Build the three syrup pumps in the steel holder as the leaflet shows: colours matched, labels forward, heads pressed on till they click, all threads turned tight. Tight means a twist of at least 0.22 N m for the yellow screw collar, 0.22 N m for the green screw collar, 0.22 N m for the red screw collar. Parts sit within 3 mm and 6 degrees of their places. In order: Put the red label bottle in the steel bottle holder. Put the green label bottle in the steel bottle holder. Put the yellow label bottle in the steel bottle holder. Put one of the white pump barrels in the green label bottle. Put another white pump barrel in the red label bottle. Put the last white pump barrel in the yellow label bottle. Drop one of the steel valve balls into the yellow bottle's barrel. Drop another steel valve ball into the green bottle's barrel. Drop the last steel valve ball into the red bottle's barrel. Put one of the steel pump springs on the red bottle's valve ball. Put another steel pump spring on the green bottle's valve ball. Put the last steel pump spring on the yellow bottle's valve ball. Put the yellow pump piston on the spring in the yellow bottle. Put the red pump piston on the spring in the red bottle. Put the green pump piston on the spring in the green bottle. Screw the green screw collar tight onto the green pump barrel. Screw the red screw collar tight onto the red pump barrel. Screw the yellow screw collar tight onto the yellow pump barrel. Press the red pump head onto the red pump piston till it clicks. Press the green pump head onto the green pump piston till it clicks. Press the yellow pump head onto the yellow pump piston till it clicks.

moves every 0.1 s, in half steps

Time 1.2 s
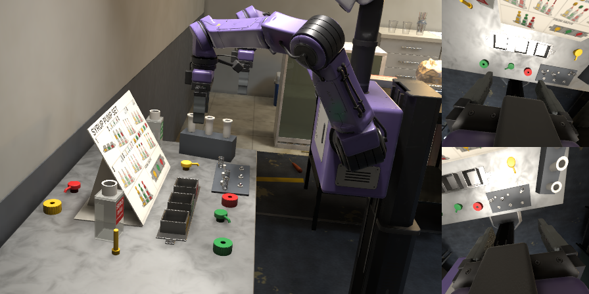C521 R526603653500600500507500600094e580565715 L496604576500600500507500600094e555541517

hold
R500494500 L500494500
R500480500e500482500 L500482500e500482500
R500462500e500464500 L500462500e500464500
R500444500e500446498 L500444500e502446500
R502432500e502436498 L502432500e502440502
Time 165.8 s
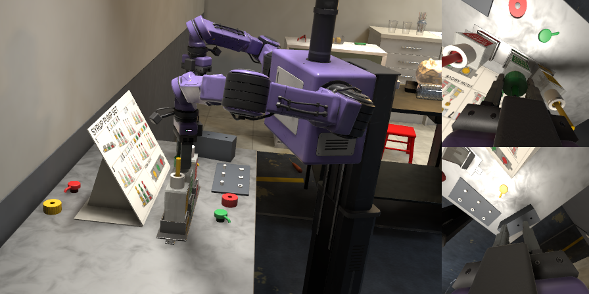C521 R487616679500600500420500560032e550582732 L485642583500600500516500401047e520568508

L500502500500652500500
L500502500500652500500
L500502500500652500500
L500502500500652500500
L500502500500652500500
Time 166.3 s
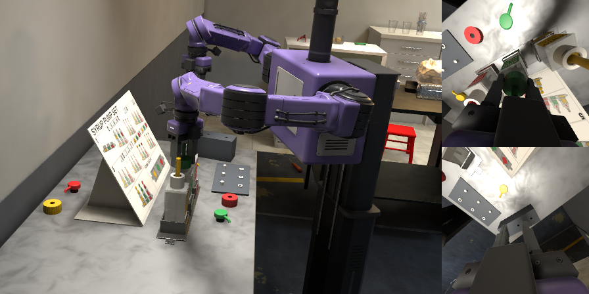C521 R487616679500600500420500560032e550582732 L485642583500600500424500435047e519576507

L500502500500652500500
L500502500500638500500
L500502500500612500500
L500502500500580500500
L500502500500554500500
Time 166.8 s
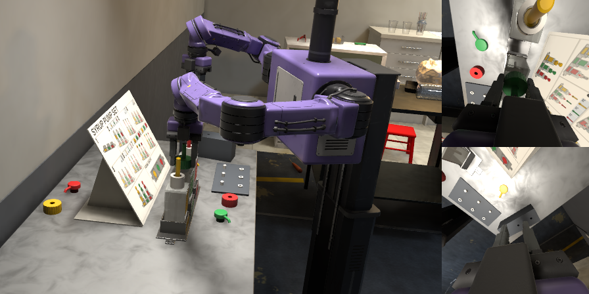C521 R487616679500600500420500561032e550582732 L485642583500600500400500508047e519582506

L500502500500534500500
hold
hold
L500504500
L500500500500500500500
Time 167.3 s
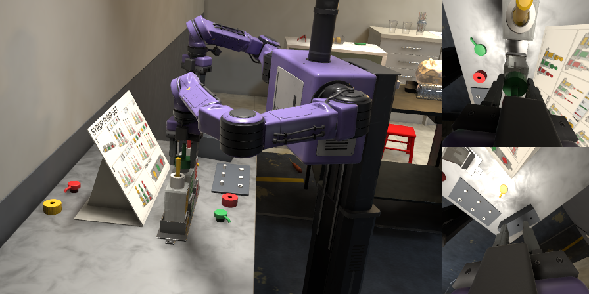C521 R487616679500600500420500560032e550582732 L485642583500600500402500518047e519589506

hold
hold
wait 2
L500500500500500500519
hold
hold
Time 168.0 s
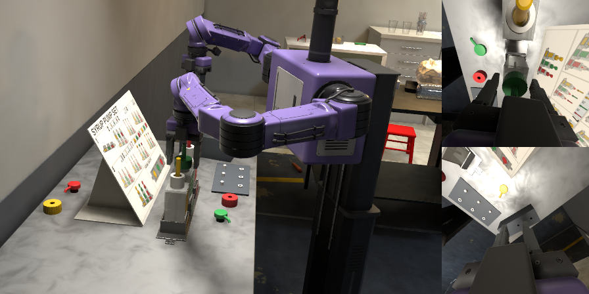C521 R487616679500600500420500561032e550582732 L485643583500600500402500518066e519589506

hold
L500496500
L500476500
L500446500500498500500
L502404500500492500500
L506374502500480500500
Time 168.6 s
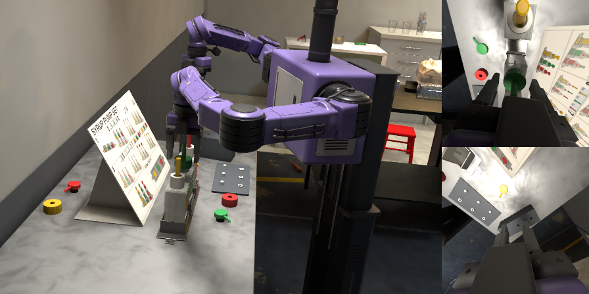C521 R487616679500600500420500561032e550582732 L485636583500600500401500517066e519585506

L523376508500442500500e507390507
L542398519500402498500e513388509
L565440529500372498500e517394513
L579476534500356498500e519404514
L585512535500350498500e520416518
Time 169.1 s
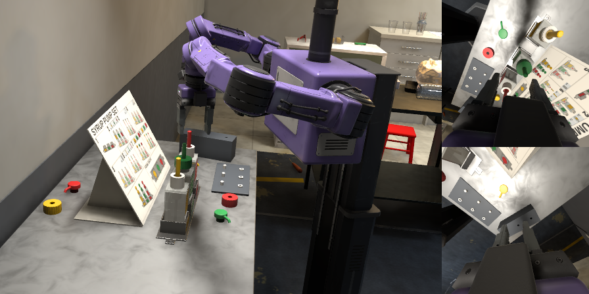C521 R487616679500600500420500561032e550581732 L493619586500600500409500459066e522564507

L583538533500348500500e516430525
L575558532500348500500e513438531
L569570531500348500500e507446540
L560578527502348500500e506450546
L556582524502348500500e502454554
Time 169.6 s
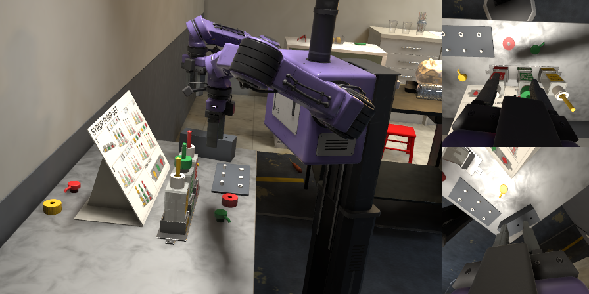C521 R487616679500600500420500561032e550582732 L508629593500600500488500401066e524552513

L552586520502348500500e503456564
L548590518500348500500e502458574
L544592519500348500500e501462586
L540594517500350500500
L535594515502350500500
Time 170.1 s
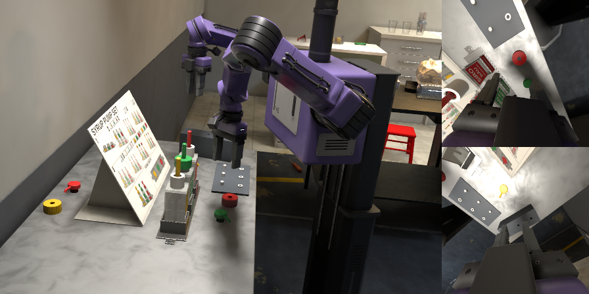C521 R487616679500600500420500561032e550582732 L517646597500600500578500437066e524544528

L531592512502356500500
L523578508502378500500
L514560505500406500500e508494576
L508538501500440500500
L504522500500466500500
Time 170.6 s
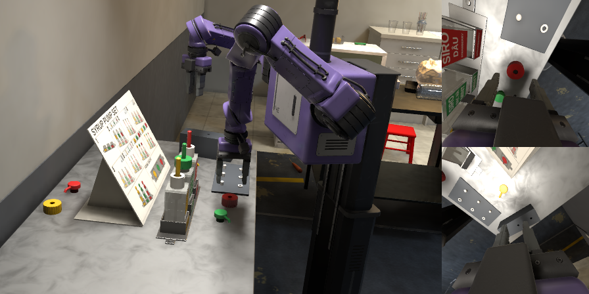C521 R487616680500600500420500560032e550582732 L521661599500600500599500510066e526540546

hold
hold
hold
hold
hold
Le482520473
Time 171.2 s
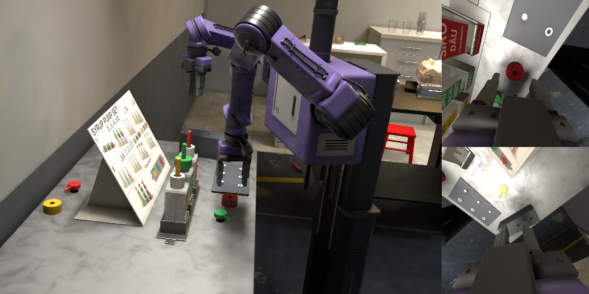C521 R487616679500600500420500560032e550582732 L522662599500600500599500517066e526541548

Le466544447
Le452568424
L500500500e451584416
Le455596415
Le461608417
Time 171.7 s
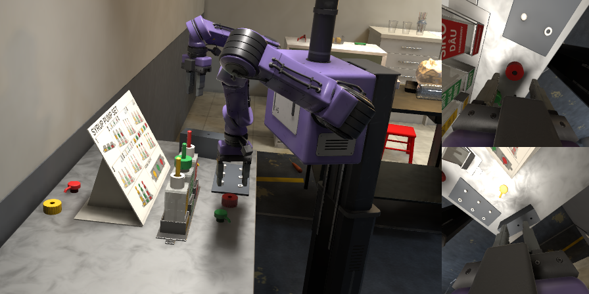C521 R487616679500600500420500560032e550582732 L522662599500600500599500516066e518552535

Le468618422
Le476624430
Le485620441
Le494590456
hold
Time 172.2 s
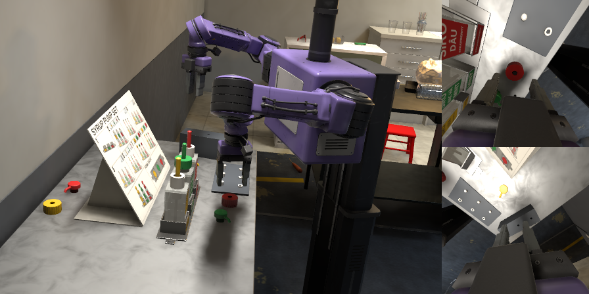C521 R487616679500600500420500561032e550581732 L522662599500600500599500517066e514575522

hold
hold
L500500500
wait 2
L500518500
L498538500
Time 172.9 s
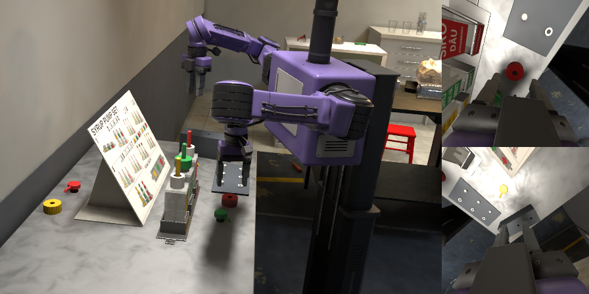C521 R487616679500600500420500561032e549582732 L522662599500600500599500517066e514577521

L498562500e495542508
L498574500e493554509
L500570500e497550508
L500558500
L500536500
